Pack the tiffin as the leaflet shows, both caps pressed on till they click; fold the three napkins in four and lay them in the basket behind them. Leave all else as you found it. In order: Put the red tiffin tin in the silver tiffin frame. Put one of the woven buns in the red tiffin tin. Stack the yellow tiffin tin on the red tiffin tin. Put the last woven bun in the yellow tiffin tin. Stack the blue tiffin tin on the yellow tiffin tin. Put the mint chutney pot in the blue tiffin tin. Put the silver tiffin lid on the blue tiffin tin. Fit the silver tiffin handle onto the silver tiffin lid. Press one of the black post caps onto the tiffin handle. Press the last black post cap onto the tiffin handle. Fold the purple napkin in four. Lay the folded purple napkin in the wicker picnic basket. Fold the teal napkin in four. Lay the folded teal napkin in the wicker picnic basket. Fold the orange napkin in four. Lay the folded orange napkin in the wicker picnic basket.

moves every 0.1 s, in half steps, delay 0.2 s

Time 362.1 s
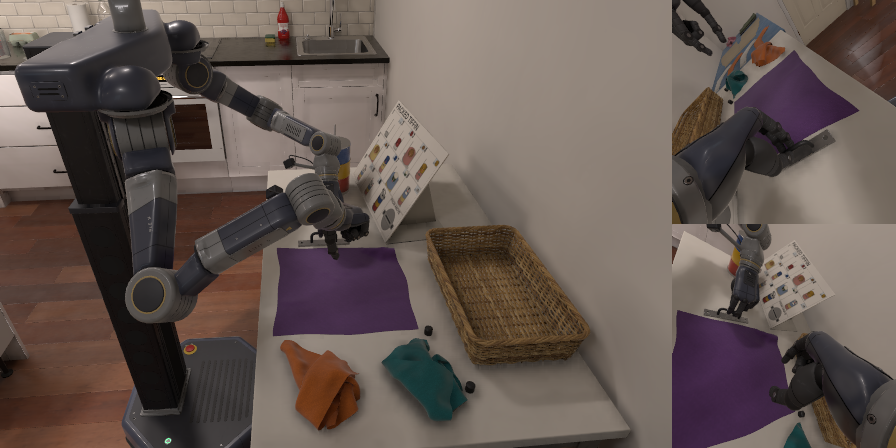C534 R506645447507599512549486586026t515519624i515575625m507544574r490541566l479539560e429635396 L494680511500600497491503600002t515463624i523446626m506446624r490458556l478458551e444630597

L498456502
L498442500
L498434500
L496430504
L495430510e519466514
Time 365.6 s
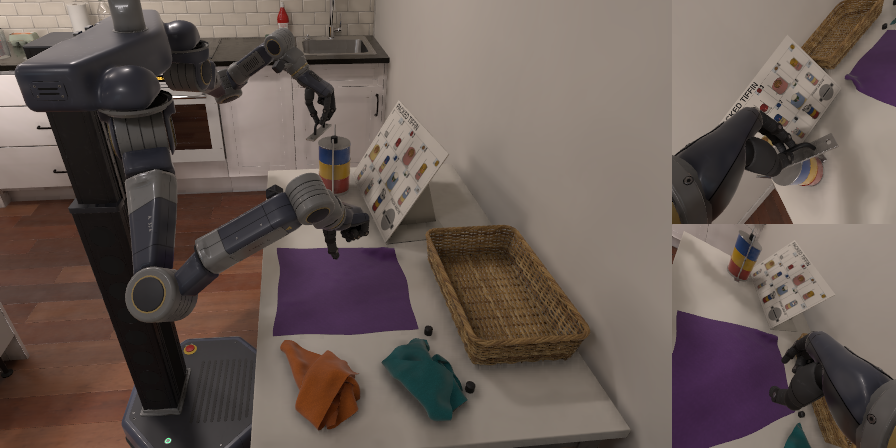C534 R506645447507599512549486586026t515519624i515575625m507544574r490541566l479539560e429635396 L491624576502600499402502521002t514464624i525448625m505445626r490457556l478458551e410615621

L499498540502484500500t505479492m500509495
L498498526502492500500
L499498512500496500500
hold
hold
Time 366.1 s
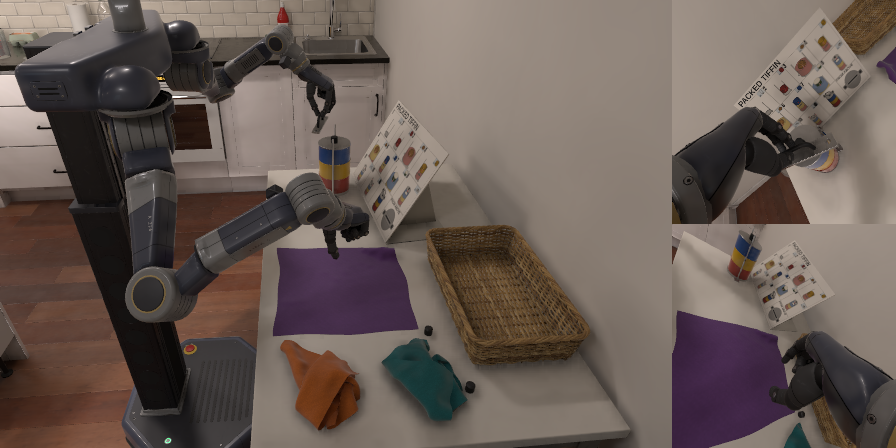C534 R506645447507599512549486586026t515519624i515575625m507544574r490541566l479539560e429635396 L491624590502600500400502506002t515464624i525448626m506446625r490457556l478458551e405614622

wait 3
L498498498
hold
hold
L500498498
L502498498500498500500i496512494
L506500498500496498500
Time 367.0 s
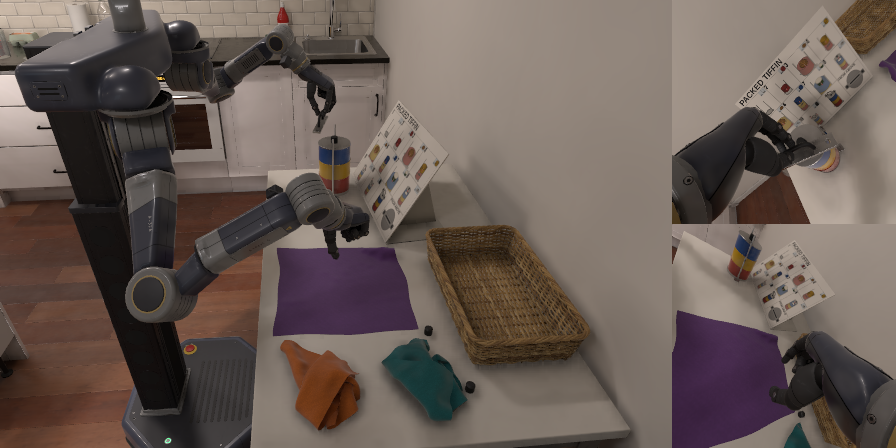C534 R506645447507599512549486586026t515519624i515575625m507544574r490541566l479539560e429635396 L491624590502600500400502505002t515464624i525448626m506446625r490457556l478458551e405614622

L510502499500496498500
L514502499500494498500
L516502499500492498500
L518502497500492498500
L518502497502494498500
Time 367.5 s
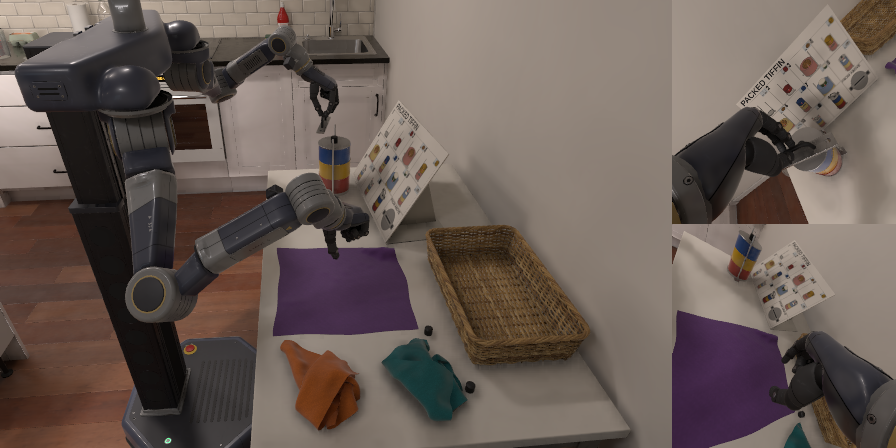C534 R506645447507599512549486586026t515519624i515575625m507544574r490541566l479539560e429635396 L494624590503600500400503501002t515464624i525448625m506446625r490457556l478458551e407614622

L516502499502494498500
L514504499
L512508499500498500500
L510508499
L506506498
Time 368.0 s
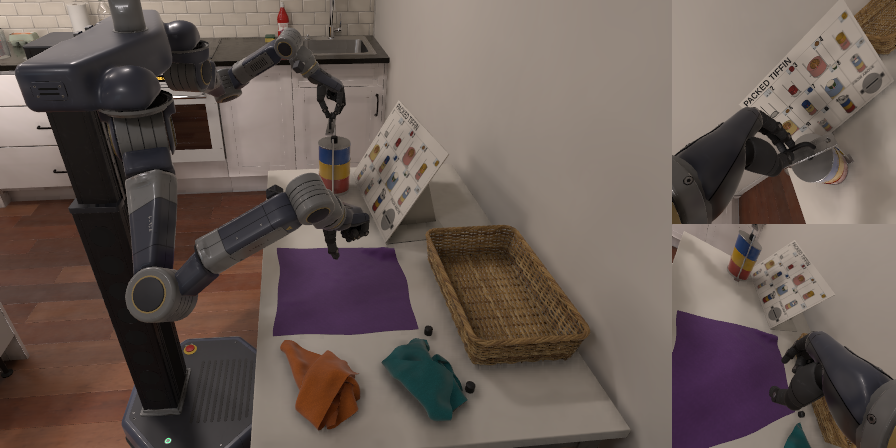C534 R506645447507599512549486586026t515519624i515575625m507544574r490541566l479539560e429635396 L499625590504600501400504496002t515464624i525448625m506446625r490457556l478458551e411614622

L502502500
Lt505479492
L498498500
hold
hold
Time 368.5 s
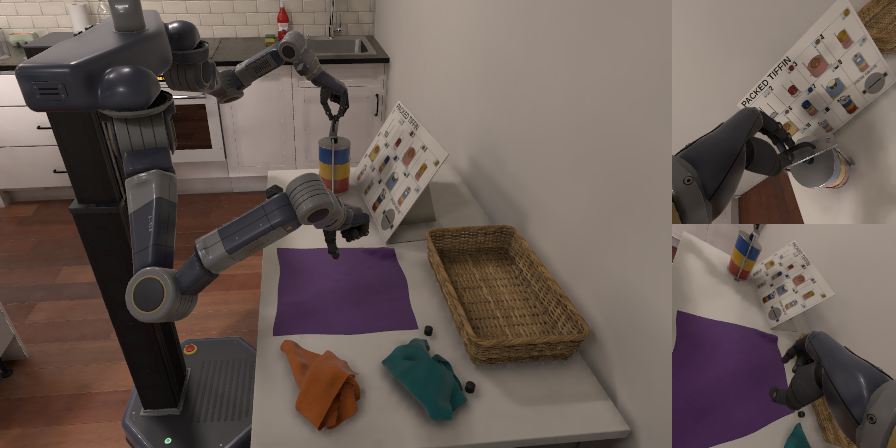C534 R506645447507599512549486586026t515519624i515575625m507544574r490541566l479539560e429635396 L501627590504600501400504495002t515464624i525448625m506446625r490457556l478458551e413615621

L498500500
L498502500
L498504500
L498504500
L498504500
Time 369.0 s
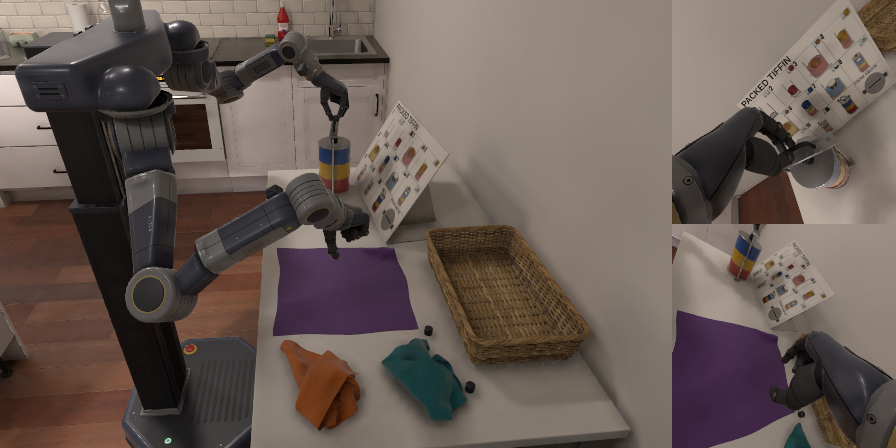C534 R506645447507599512549486586026t515519624i515575625m507544574r490541566l479539560e429635396 L501628590504600501400504495002t516464624i525448625m506446625r490457556l478458551e412615621

hold
L498502500
L498504500
L496504500
L496502500
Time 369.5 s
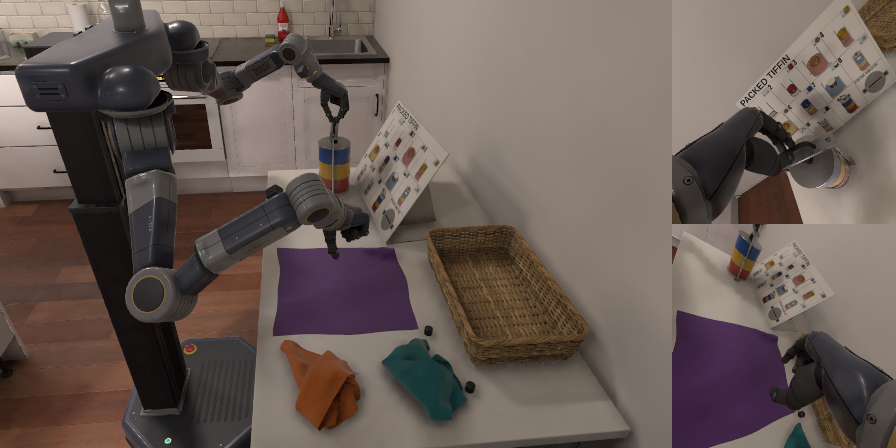C534 R506645447507599512549486586026t515519624i515575625m507544574r490541566l479539560e429635396 L501629590504600501400504495002t516464624i525448625m506446625r490457556l478458551e412616621

L498502498
L498502498
L498502500
L498504500
Le496498502
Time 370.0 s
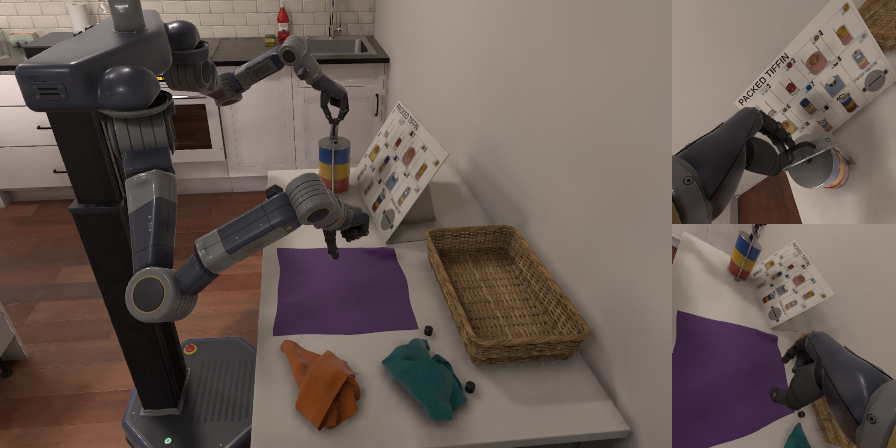C534 R506645447507599512549486586026t515519624i515575625m507544574r490541566l479539560e429635396 L501630590504600501400504495002t516464624i525448625m506446625r490457556l478458551e412617620

L498502500i496513494
L498502500
L498504498
L498504498
hold
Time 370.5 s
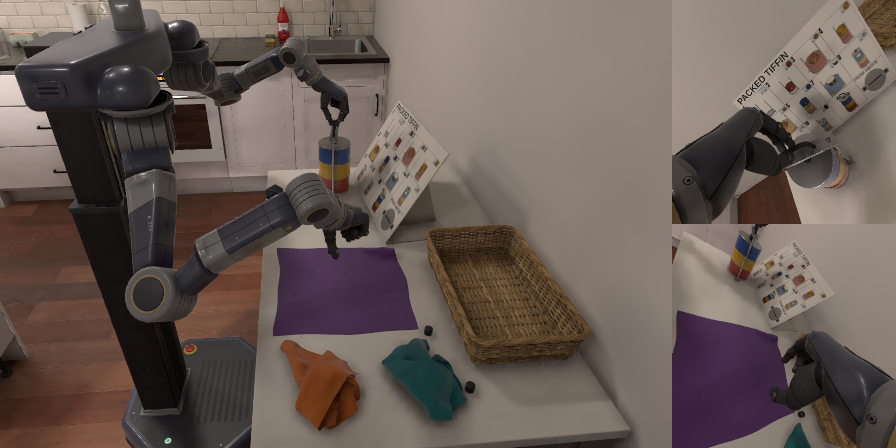C534 R506645447507599512549486586026t515519624i515575625m507544574r490541566l479539560e429635396 L501631590504600501400504495002t516464624i525448625m506446625r490457556l478458551e411617620

L496502500
L496504500
hold
L498502500
L498504500
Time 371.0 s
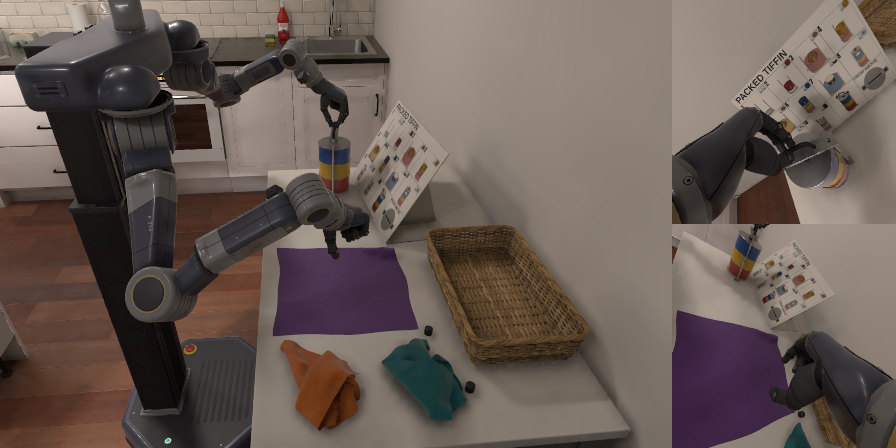C534 R506645447507599512549486586026t515519624i515575625m507544574r490541566l479539560e429635396 L501633590504600501400504495002t516464624i525448625m506446625r490457556l478458551e410618620

L498504500
L498498500
hold
Lt505478491m499507497
hold
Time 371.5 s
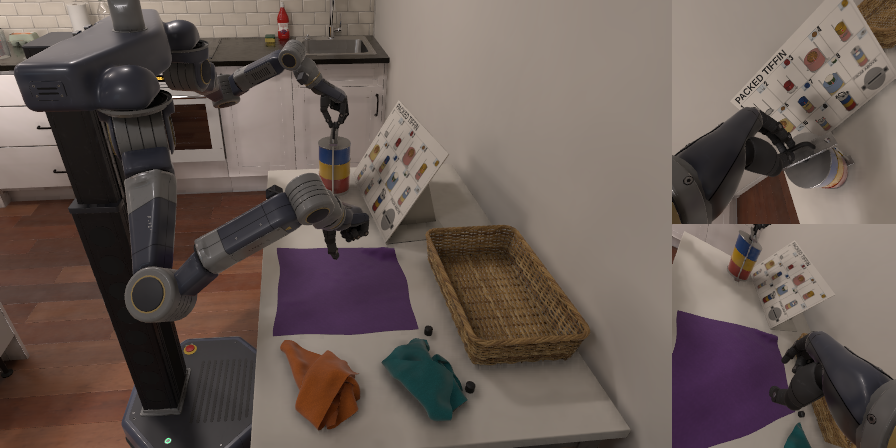C534 R506645447507599512549486586026t515519624i515575625m507544574r490541566l479539560e429635396 L501633590504600501400504495002t516464624i525448625m506446625r490457556l478458551e410618620

hold
hold
Lt503487496i497508497m500505498
Lt501498500i499501500m500501500
L498500500t500501500i500499500m500499500
Lt500502500i501498500m500497500
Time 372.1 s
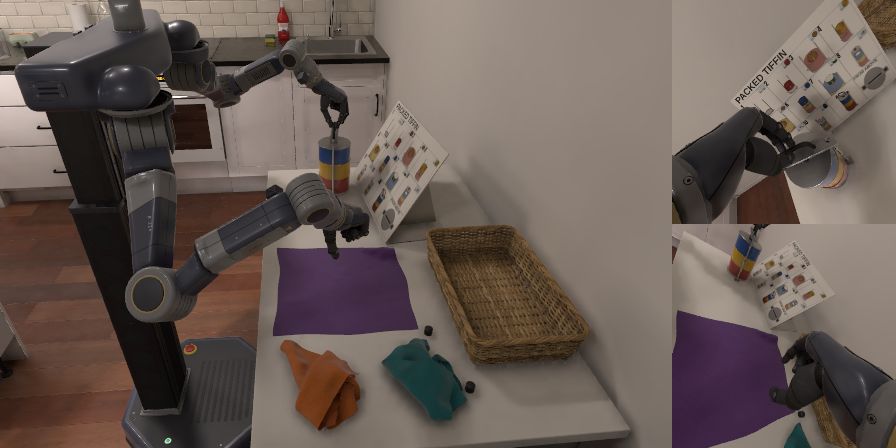C534 R506645447507599512549486586026t515519624i515575625m507544574r490541566l479539560e429635396 L501633590504600501400504495003t516464624i525447625m506446625r490457556l478458551e410618620

Lt500503499i501497499m500496499
Lt500506500i501491500m500493500r500501501l500501501
Lt500509500i500488500m500490500r500500503
Lt500506500i499490500r500501504l501502505
Li498494500m501495500r500501503l501501504
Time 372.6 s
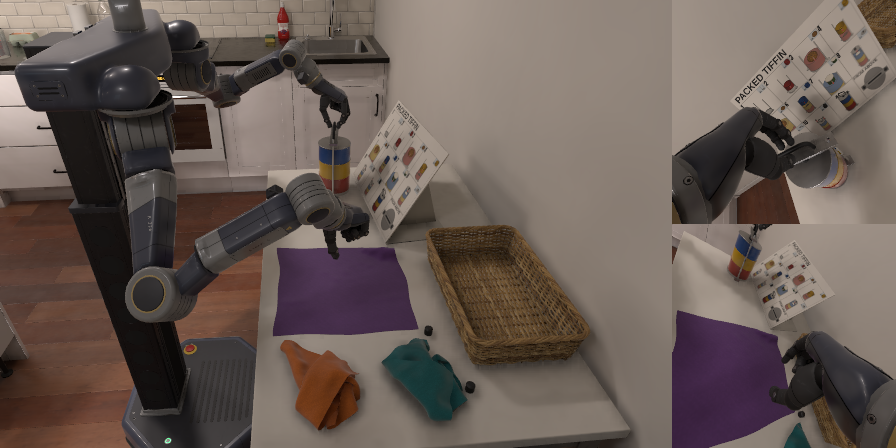C534 R506645447507599512549486586026t515519624i515575625m507544574r490541566l479539560e429635396 L501633590504600501400504495015t515470624i526441625m506439625r490458557l478459551e410618620

Lr500503504l501502504
Lr500502504l500501504
Ll500500504
Lr500500502
Lr500500502
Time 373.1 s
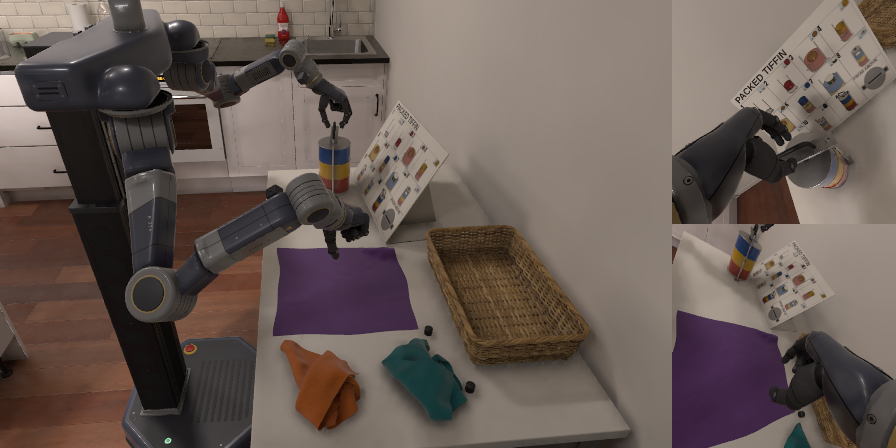C534 R506645447507599512549486586026t515519624i515575625m507544574r490541566l479539560e429635396 L501633590504600501400504495027t515475624i524432625m506433625r490460563l479462558e410618620

hold
L498496500m500499500
L498492500
L498482500t500501500i500498500m500498500
L498470498
L494460496t500504500i500496500m500497500
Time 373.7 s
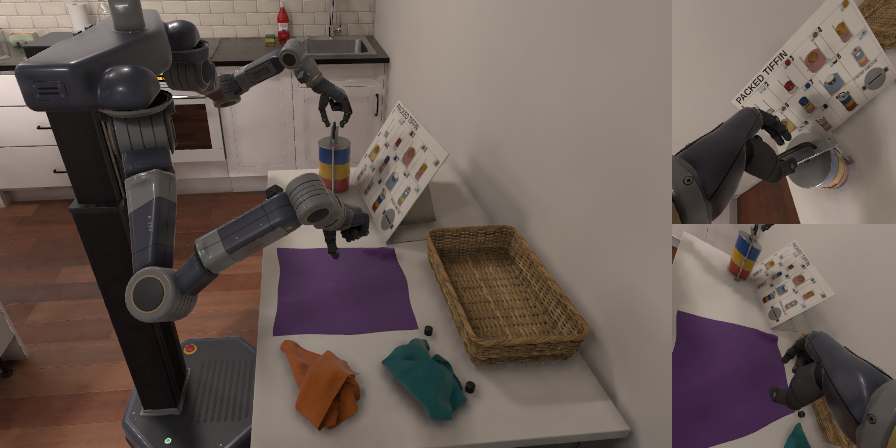C534 R506645447507599512549486586026t515519624i515575625m507544574r490541566l479539560e429635396 L501632590504600501400504495028t515475624i524432625m507432625r490460566l479461560e410618620

L485456487500506500500
L476460478498510502500t500504500i500496500m500496500
L468466471498514502500
L464472471500516502500t500503500i500497500m500496500
L466476473500514502500m500498500e495484508
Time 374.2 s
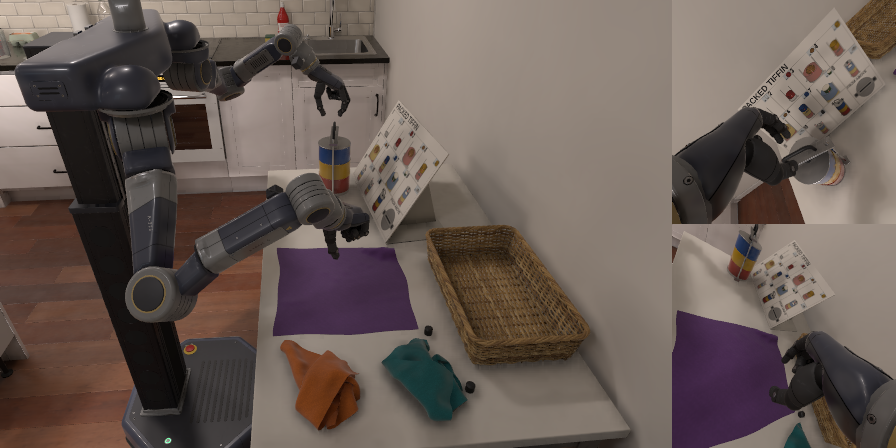C534 R506645447507599512549486586026t515519624i515575625m507544574r490541566l479539560e429635396 L498622586503600500400503500037t515479624i524427625m507427625r490460566l479461560e413613622

L474480476500510502500t500502500m500498500
L483488485498508502500i500499500
L489494491
L494496496500502500500
hold
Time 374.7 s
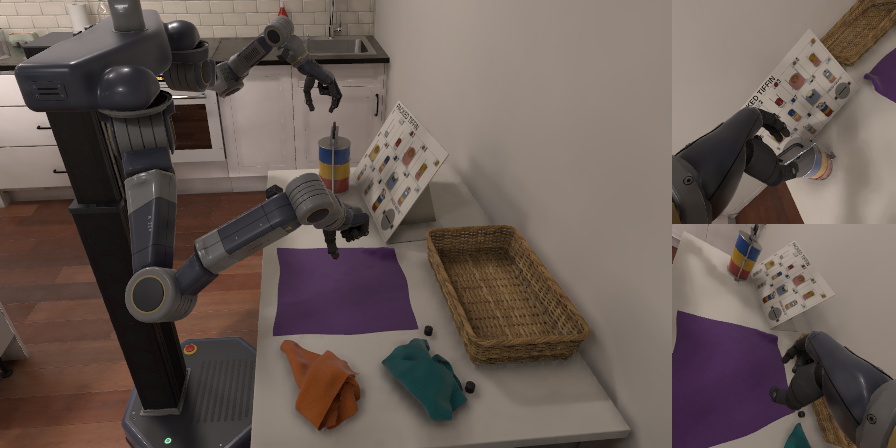C534 R506645447507599512549486586026t515519624i515575625m507544574r490541566l479539560e429635396 L491617580502600499401502511042t515482624i524425625m507424625r490460566l479461560e412610623

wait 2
Lt500503501i499497501m499503499
Lt499511502i497488502m499516491
Lt500521501i495480501m499528474
Lt500525498i493478498m500526462
Lt501519497i494482496m501515465
